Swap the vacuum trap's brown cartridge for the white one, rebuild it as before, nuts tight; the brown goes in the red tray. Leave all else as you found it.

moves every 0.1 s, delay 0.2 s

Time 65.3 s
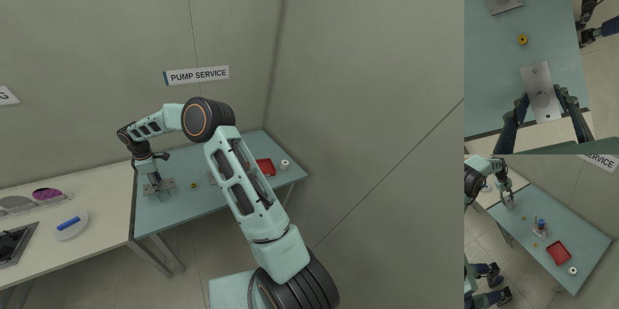C541 R414645361500600500537500407061e487542326

hold
R500503500500500500519
hold
R500501500
R501496500
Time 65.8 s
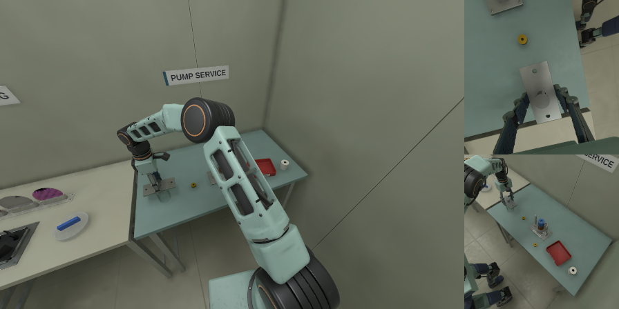C541 R413645361500600500537500407063e487543326

R501487500
R500478500
R500470500
R502468501500500500482
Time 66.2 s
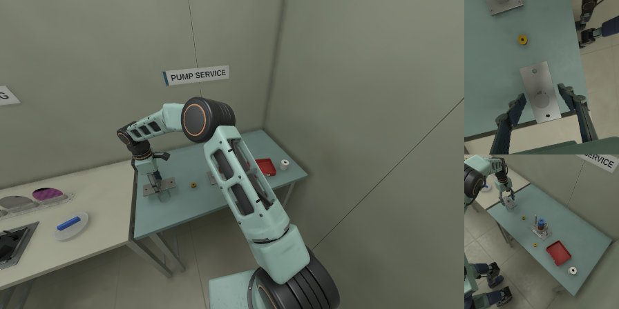C541 R414644361500600500537500407080e487542325

R509471504
R518477509
R530482517
R541484523
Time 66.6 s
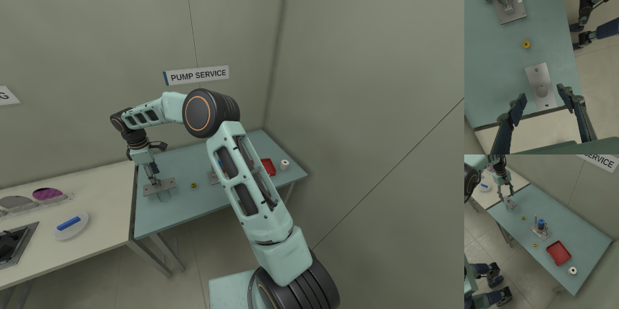C541 R415631362500600500537500407071e490537323

R547488525
R548492526
R549495527
R549497527e529496505
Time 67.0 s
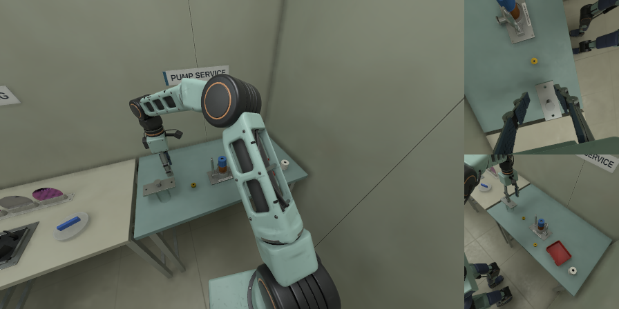C541 R431624371500600500537500407062e501531323

R549498526
R548500526
R548502526
R548503527
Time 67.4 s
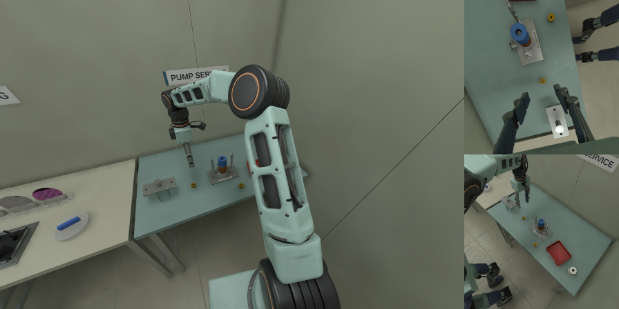C541 R452622383500600500537500407062e514528324

R548505526
R546507525
R536508520
R526509515
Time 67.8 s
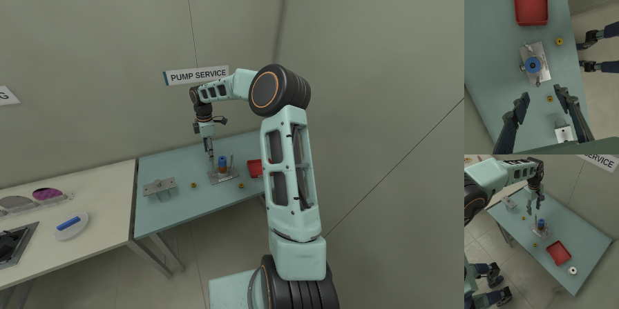C541 R473623394500600500537500407062e524529327

R514512508
R505514503
R501509500
hold
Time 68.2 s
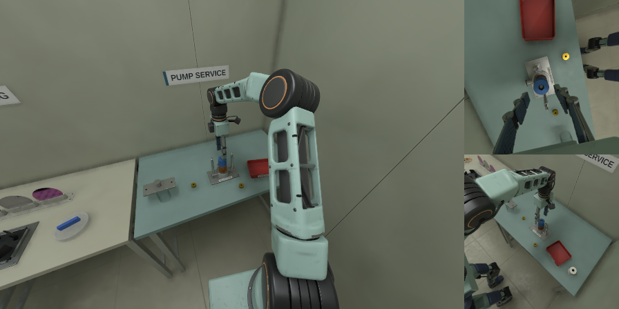C541 R485628401500600500537500407062e529531329

hold
hold
hold
R499507500
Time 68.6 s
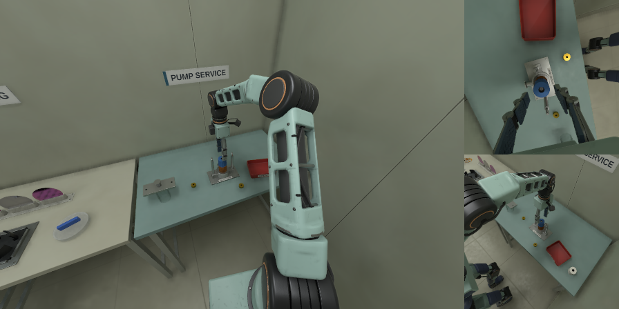C541 R486630401500600500537500407062e529532330

R499514500
R500520500
R500521500
R500518500
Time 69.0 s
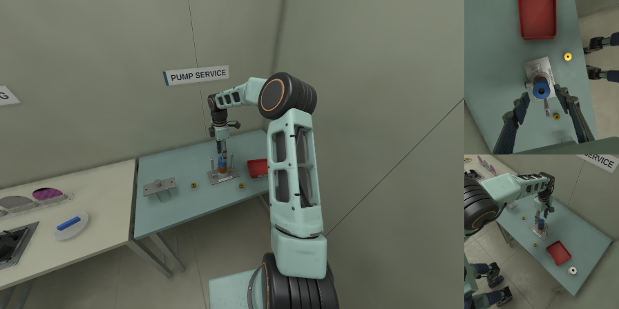C541 R485634401500600500537500407062e529533331

R499513500
R500507499
R500502500
hold
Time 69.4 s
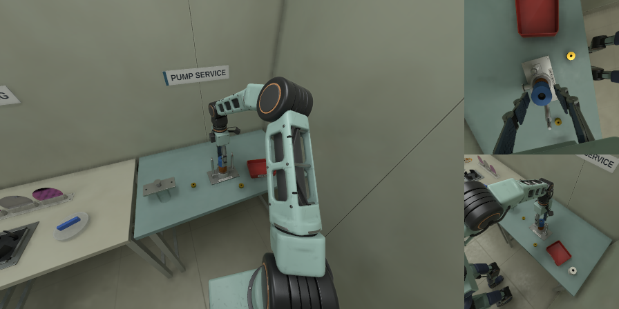C541 R485641401500600500537500407062e528536333

R500500500500500500476
R500500500
hold
hold
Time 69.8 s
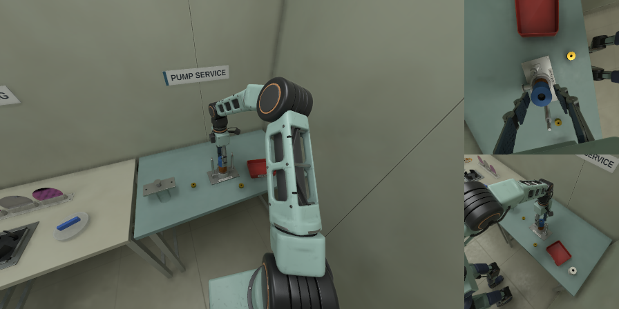C541 R485641401500600500537500407058e528536333

hold
hold
hold
hold
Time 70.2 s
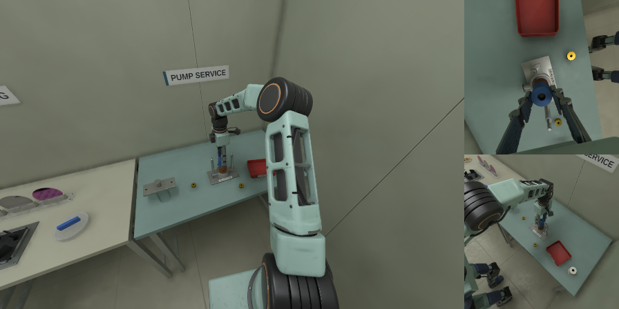C541 R485641401500600500537500407044e528536333

R500495500
R500489500
R500481500
R500477500
R500478500
R500481500
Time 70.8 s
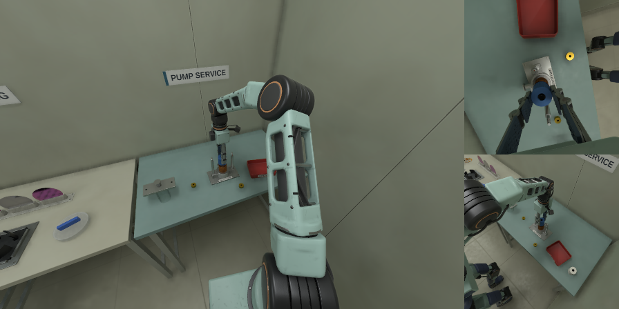C541 R485637401500600500537500407044e528534332

R500489500
hold
R500500500
hold
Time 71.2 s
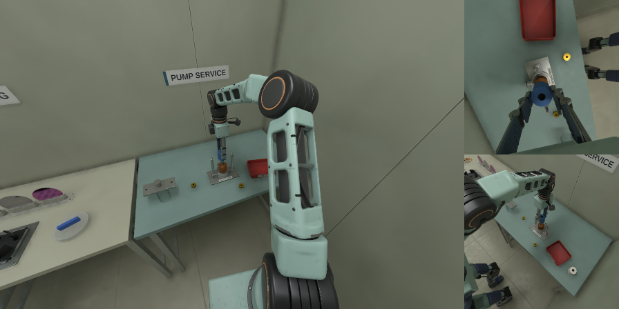C541 R485629401500600500537500407044e528532330

R500498500
R499490499
R498481497
R494478490
R489481483
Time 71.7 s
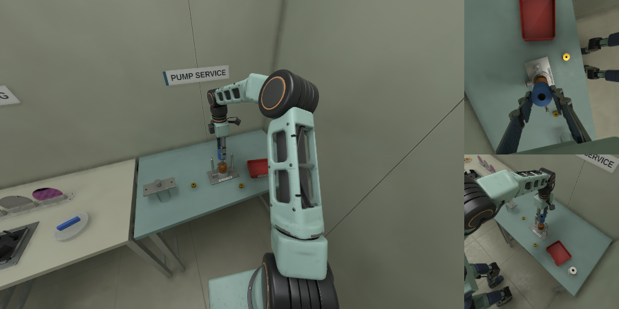C541 R485627401500600500537500407044e528531329

R482488472e499485484
R477497464
R475509461
R474520460
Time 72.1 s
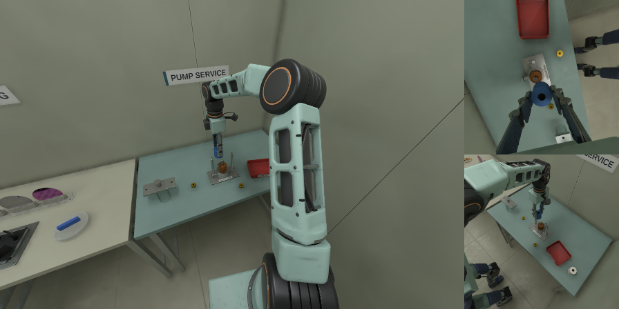C541 R480620394500600500537500407044e528525323

R477530464
R480537468
R484542475
R487546481
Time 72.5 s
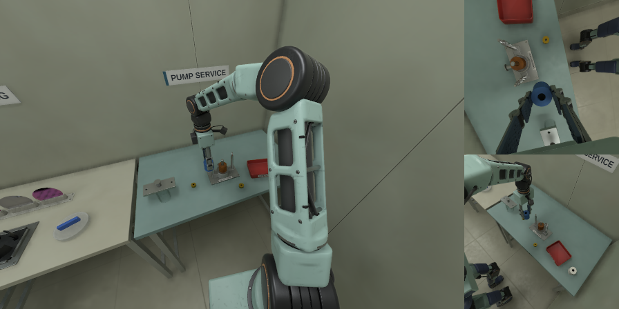C541 R470627377501600500537500407044e524521318

R491549486
R494548490
R497539495
R499530498
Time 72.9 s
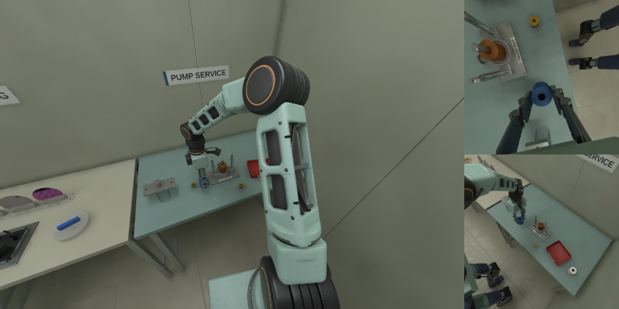C541 R464647368501600500537499407044e519526323

R500520500
R500512500
R500505500
hold
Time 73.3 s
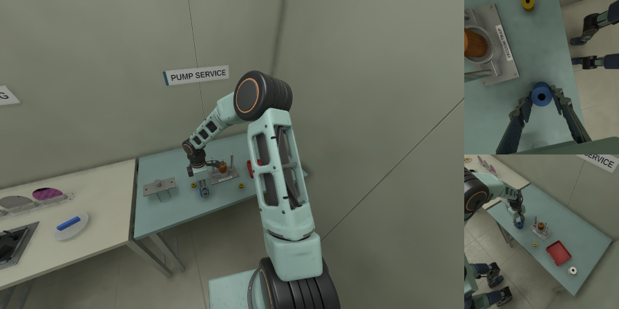C541 R463662366500600500537500407044e515532328

hold
R500502500500500500516
R500501500
R500499500
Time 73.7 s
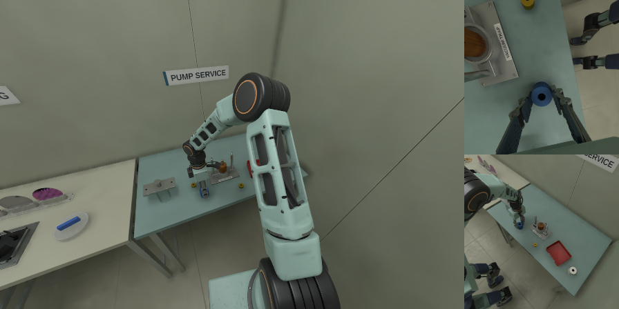C541 R463662367500600500537500407044e514532329

R500495500
R500488500
R500478501
R501465502
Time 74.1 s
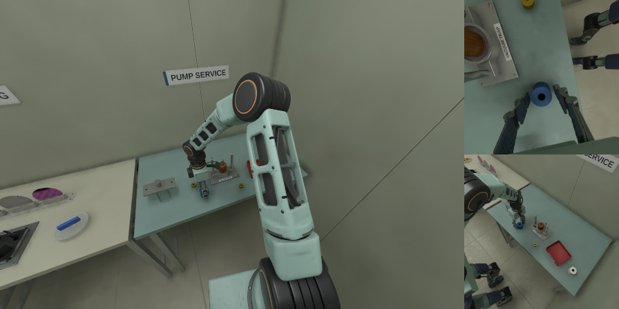C541 R463662366500600500537500407060e515532328

R503455504
R507451510500500500503
R511451516
R515455524
